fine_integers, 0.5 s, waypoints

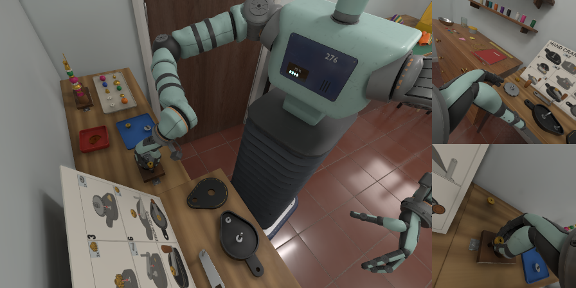R 531 -194 60, 0 2 -100, 71 -70 -2, 11, tips 12 27 104, 20 50 105, 5 49 104. L 339 323 154, 54 -71 -45, -72 -67 19, 81, tips 13 10 103, 18 -89 104, 3 -89 105. Base. Camera 682 184 601, -50 -42 -76, -71 70 8
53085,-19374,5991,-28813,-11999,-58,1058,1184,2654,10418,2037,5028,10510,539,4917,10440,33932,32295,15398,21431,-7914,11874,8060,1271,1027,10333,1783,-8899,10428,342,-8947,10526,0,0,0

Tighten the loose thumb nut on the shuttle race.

53169,-19272,6025,-25812,-17802,34,1683,1140,2312,10404,2038,5461,10515,544,5293,10474,33968,32238,15403,21426,-7915,11867,8060,1268,1024,10334,1784,-8896,10429,342,-8945,10526,18,-27,1
